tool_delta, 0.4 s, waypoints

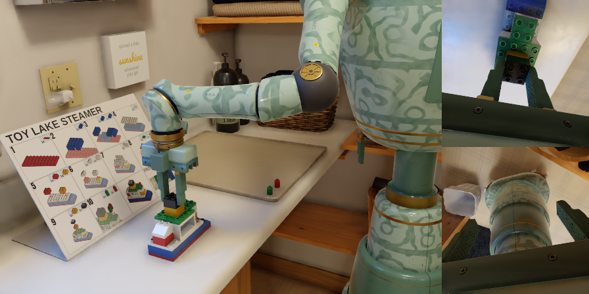R 476 508 1260, 0 100 0, 99 0 12, 110. L -121 407 834, 0 100 0, 88 0 -48, 30. Base. Camera 522, -2 34 94, 100 5 0

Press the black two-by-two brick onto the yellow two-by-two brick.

R500500500 L500500501500500500511 B500500500
